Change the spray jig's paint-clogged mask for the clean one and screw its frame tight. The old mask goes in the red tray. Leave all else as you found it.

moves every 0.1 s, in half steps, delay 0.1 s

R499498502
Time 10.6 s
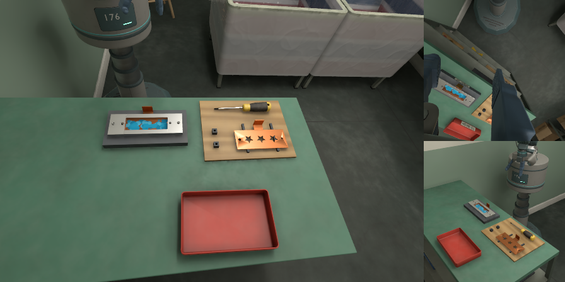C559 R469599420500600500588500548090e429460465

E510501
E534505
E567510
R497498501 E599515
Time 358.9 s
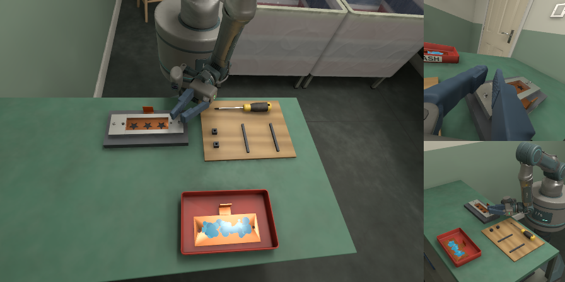C559 R487632346448506415414500552018e525536387

R581486538505534497505
R591494544505536497500
R592494546505538494506
R592496548505538493500
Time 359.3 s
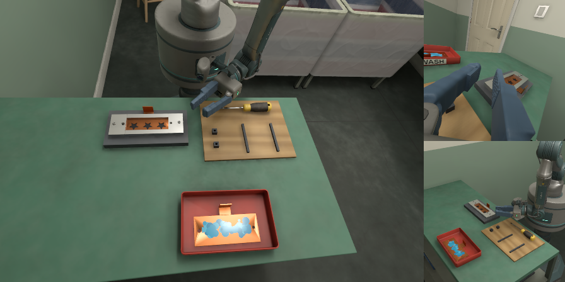C559 R503628354431510428428500569028e547527402

R592496546504538493505
R593496545505538491500
R592496547504538491506
R591498546504538493500
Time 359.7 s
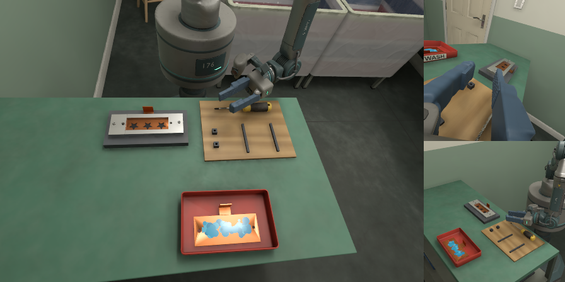C559 R524628364415516450450501586039e560526415

R591498545503538493505
R590496545503538493500
R585498543503534492500
R560518532501528494500
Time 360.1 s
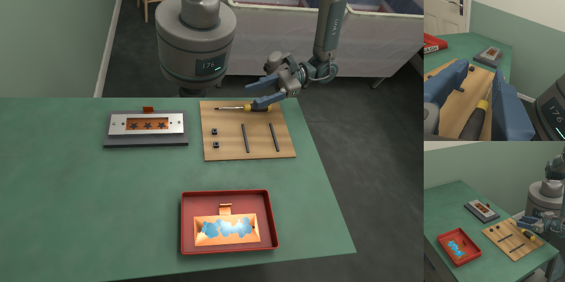C559 R544627374406523476475500597050e568530419

R531534520501520496500
R507538509
R494532503500502500503
R492518501498500500503
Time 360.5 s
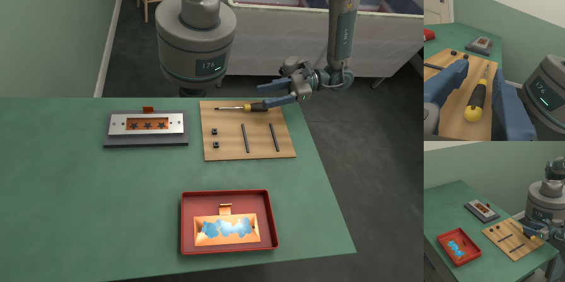C559 R553633379404526490489500599050e572538418

R494504499498500500503
hold
hold
hold
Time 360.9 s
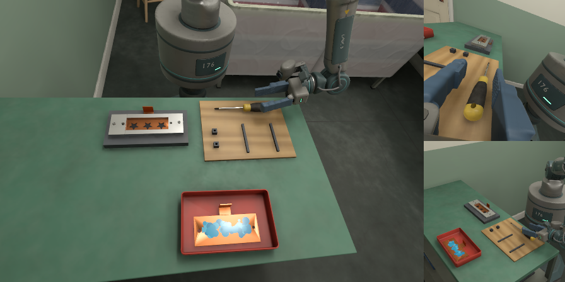C559 R553636379404526490489501599053e573540417

hold
hold
hold
R496498500
R494498499
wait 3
R500512502502502498500
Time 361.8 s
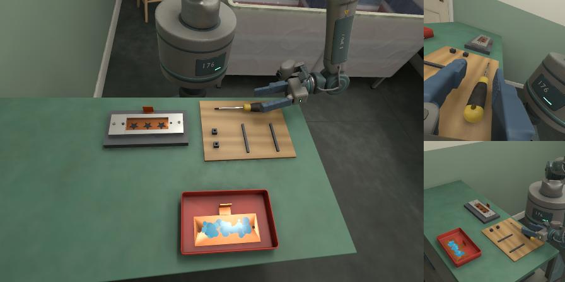C559 R552636379404526490489501599053e573539417

R500528500
R500538500
R498540500
R498532502
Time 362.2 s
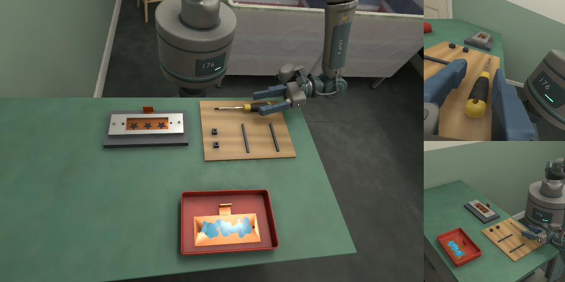C559 R553641378404526491490500600053e574544415

R498522500
R498510498
R498502496
hold
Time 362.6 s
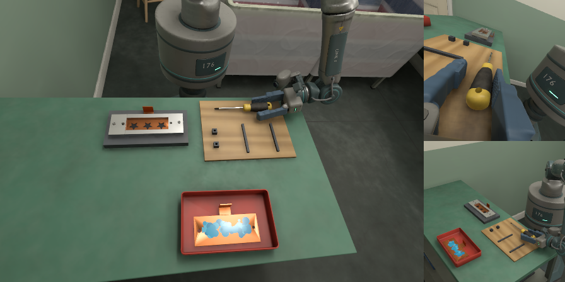C559 R553647378404526491490500600053e576548414

hold
R498498502500502500460
R498498502500502500460
R496498500500500500460
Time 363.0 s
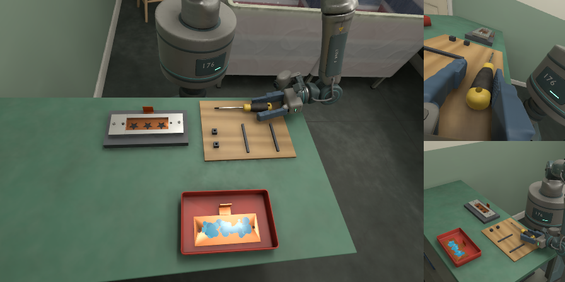C559 R553647378404526491491500600053e576548414

hold
R498496502500500498463
hold
hold
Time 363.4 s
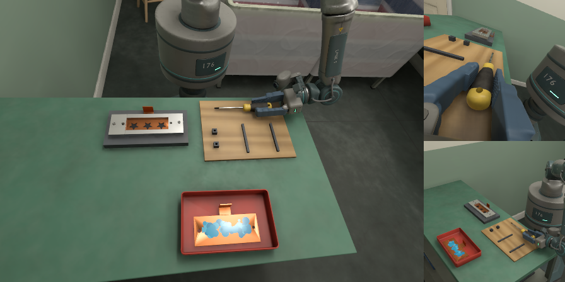C559 R553647378404527491491500600031e575548414

R498498500
hold
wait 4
R498480502
R496456502
